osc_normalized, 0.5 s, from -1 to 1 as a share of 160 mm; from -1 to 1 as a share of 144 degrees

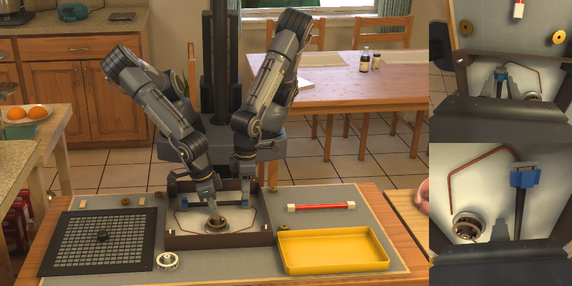R 477 -23 780, -2 26 -97, -100 -7 0, 0. L 435 68 819, 0 0 -100, 100 6 0, 28. Base. Camera 1688 1 1592, -90 -2 -44, -1 100 -2

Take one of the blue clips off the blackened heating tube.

[-0.001, -0.004, -0.046, 0.001, 0.002, 0.000, 1.00, 0.000, 0.000, -0.054, 0.000, 0.000, 0.000, 1.00, 0.000, 0.000, 0.000]
